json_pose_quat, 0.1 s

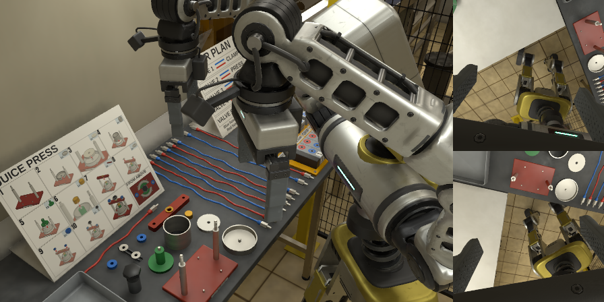R 410 -114 497, -2 3 -100, -39 -92 -2, 110. L 361 180 564, 0 0 -100, 0 -100 0, 110. Base. Camera 513 608 952, -20 -78 -60, -97 24 0
{"right": {"position": [0.410, -0.114, 0.497], "rotation": [0.013, -0.979, 0.201, 0.014], "gripper": 0.110}, "left": {"position": [0.361, 0.180, 0.564], "rotation": [0.000, -1.000, -0.001, 0.000], "gripper": 0.110}, "base": [0.000, 0.000, 0.000]}

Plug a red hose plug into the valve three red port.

{"right": {"position": [0.425, -0.130, 0.441], "rotation": [0.024, -0.929, 0.368, 0.020]}, "left": {"position": [0.361, 0.181, 0.564]}}
